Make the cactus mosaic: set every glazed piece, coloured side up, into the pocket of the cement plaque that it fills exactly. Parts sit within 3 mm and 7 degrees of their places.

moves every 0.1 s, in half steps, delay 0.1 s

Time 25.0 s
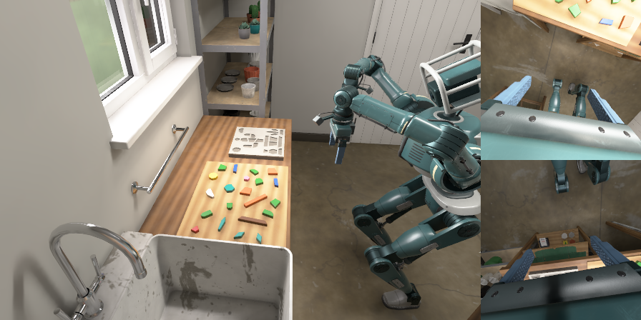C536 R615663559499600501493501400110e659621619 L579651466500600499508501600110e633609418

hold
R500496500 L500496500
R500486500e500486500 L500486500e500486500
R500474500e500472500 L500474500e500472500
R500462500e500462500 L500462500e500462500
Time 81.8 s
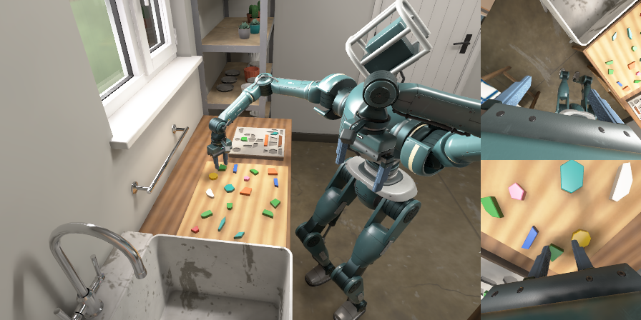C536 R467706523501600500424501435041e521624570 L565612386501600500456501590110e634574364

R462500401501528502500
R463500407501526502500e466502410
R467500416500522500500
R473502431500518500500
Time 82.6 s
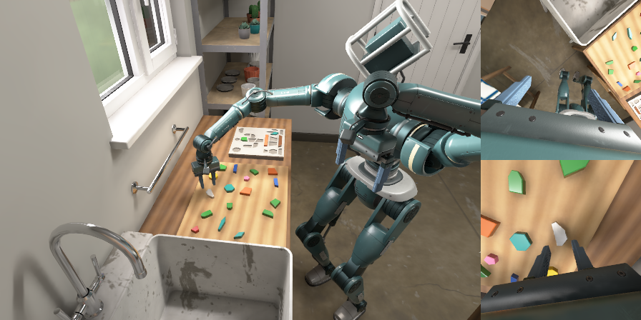C536 R455708492500600500408500460041e510628537 L565612386501600500456501590110e634574364

hold
R500502500500500500500
hold
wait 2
R502508499500502500497
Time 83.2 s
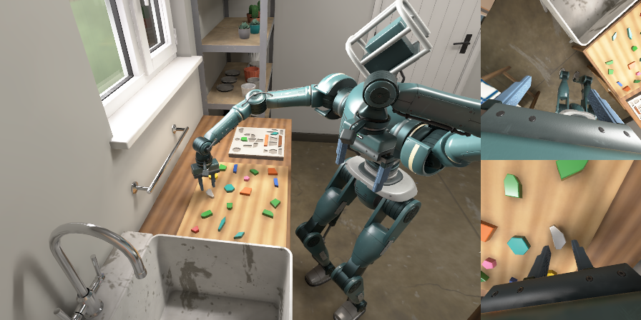C536 R455709491500600500408500461041e510629535 L565612386501600500456501590110e634574364

R504514498
R505520497
R503524496
R501524497
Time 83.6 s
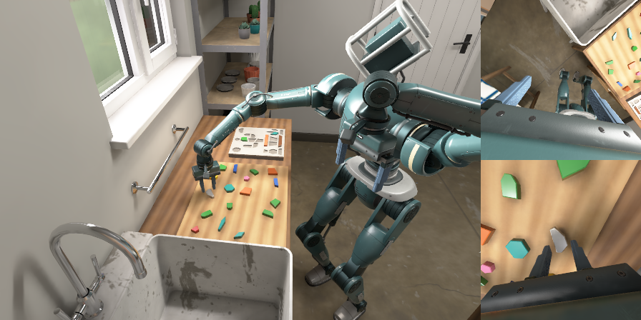C536 R456713490500600500408500462038e510631535 L565612386501600500456501590110e634574364

R502520499
R503514501
R500510500
hold
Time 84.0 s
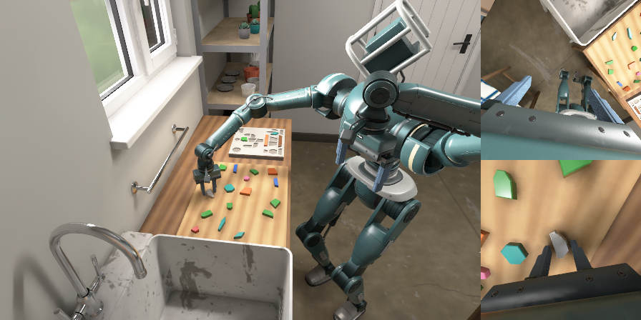C536 R456717490500600500408500462038e510633534 L565612387501600500456501590110e634574364

hold
hold
R500500500500502500462
hold
R500500500500500500500
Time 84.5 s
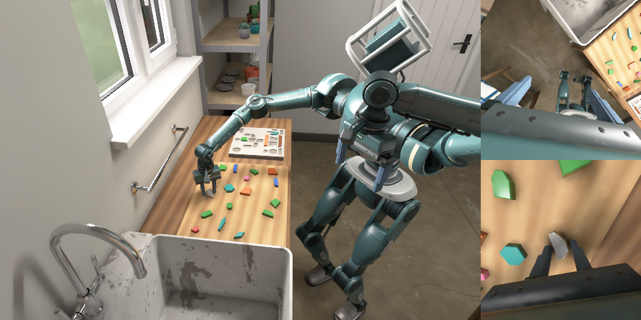C536 R456717490500600500407500462034e510634533 L565612386501600500456501590110e634574364

hold
hold
hold
R500494500
R500482500
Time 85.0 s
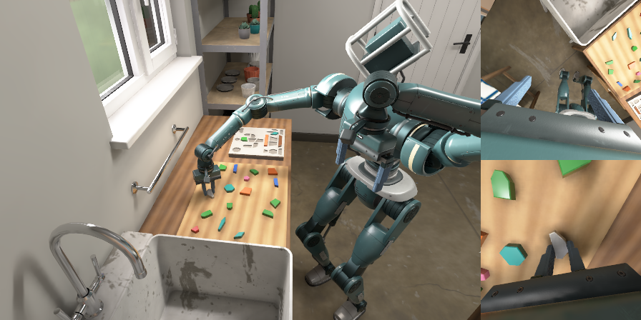C536 R456717490500600500407500462026e510634533 L565612386501600500456501590110e634574364

R501470506
R503460514500502500500
R507458528500504500500
R511460546500506500500
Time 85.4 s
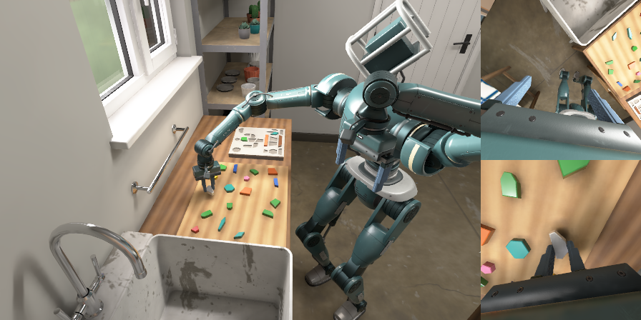C536 R456711491500600500407500463026e510630537 L565612386501600500456501590110e634574364

R517472565500506500500
R520488581499508498500
R524496593499510498500
R526500598502512499500
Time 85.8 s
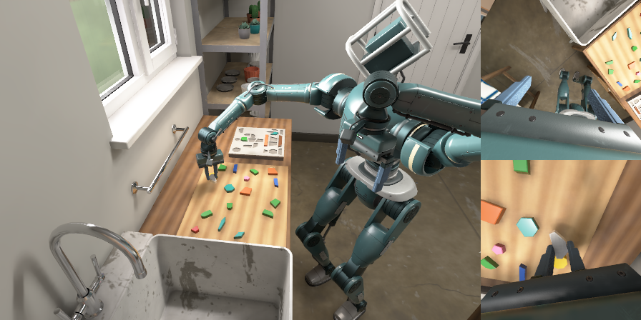C536 R459705505500600500406500467026e513625552 L565612386501600500456500590110e634574364

R528500602502512499500
R527500600500512500500
R526500601500512500500
R526500601500512500500
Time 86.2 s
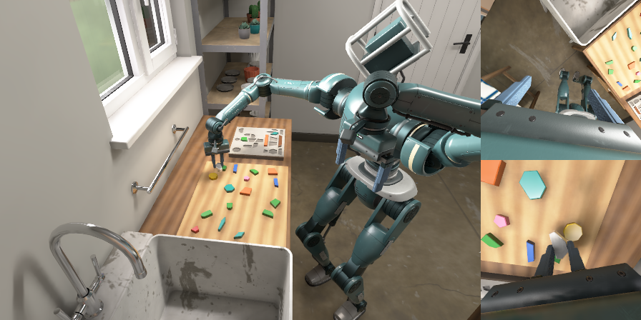C536 R465705527500600500403500476026e521624570 L565612386501600500456500590110e634574364

R526500603502510499500
R526500603502510499500
R526498603499512498500
R526498603499512498500
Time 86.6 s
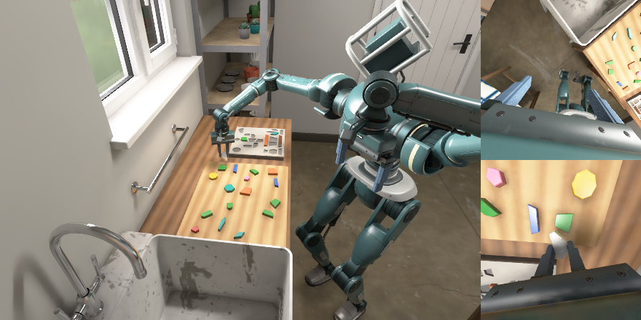C536 R470705546500600500401500483026e532623583 L565612387501600500456500590110e634574364

R526500603500512500500
R526500601501512502500
R526500601502512499500
R527500600502510499500
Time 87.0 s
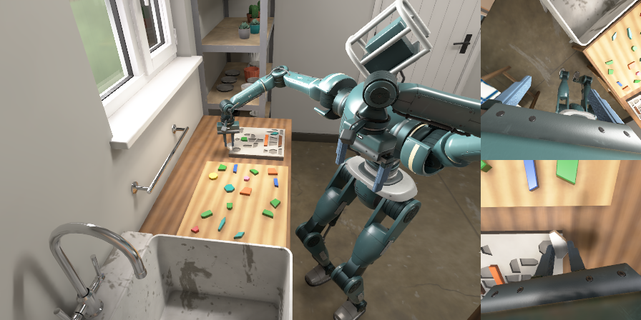C536 R476705571500600500400500493026e543623593 L565612386501600500456500590110e634574364

R527498600500510500500
R526498603500512500500
R526500601500512500500e529502514
R526500601502512499500e526504512
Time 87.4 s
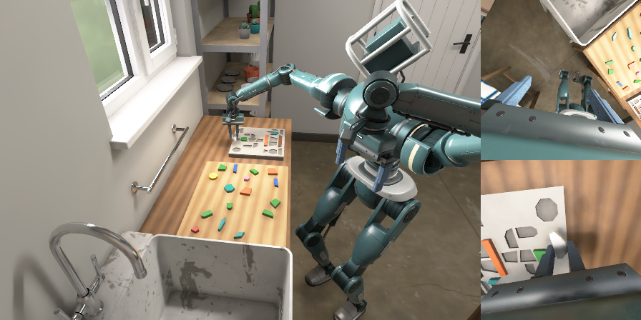C536 R482705593500600500400500502026e552622598 L565612387501600500456501590110e634574364

R526500598502512499500e520506508 Le498502501
R526498592500510500500
R519500580501508502500
R517502565503508501500
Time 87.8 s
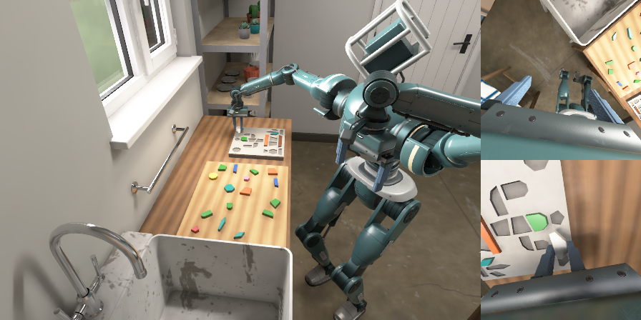C536 R487705615500600499401500510026e556623600 L565612387501600500456501590110e634575364

R511504546
R506506530500502500500
R504508518500502500500
R503510510
